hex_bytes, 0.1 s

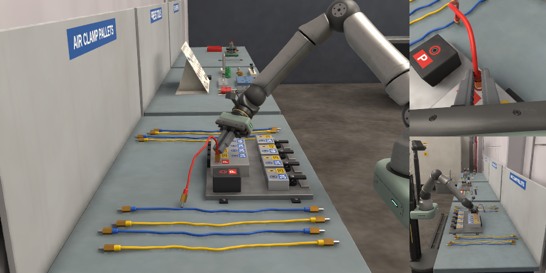R 37 453 1321, -54 61 -59, -75 -2 66, 10. Base. Camera 552, -1 30 95, 100 2 0

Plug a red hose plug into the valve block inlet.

7E47FD815800800800FED800800800
